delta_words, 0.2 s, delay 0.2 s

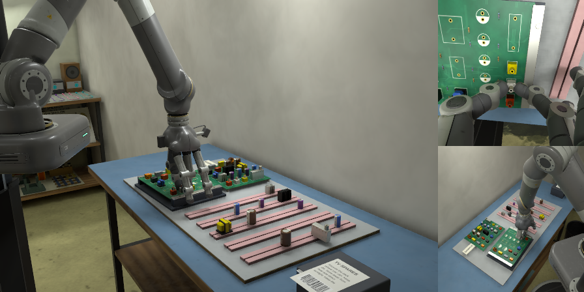R -121 435 1181, 0 100 0, 56 0 -83, 7, tips 0 -16 175, 30 95 176, 0 15 177, -30 95 176. Base. Camera 1301, -1 27 96, 100 3 0

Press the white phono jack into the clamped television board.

R left 1 down 13 close 7t500523488i500500500m500465481r500500500 B500500500
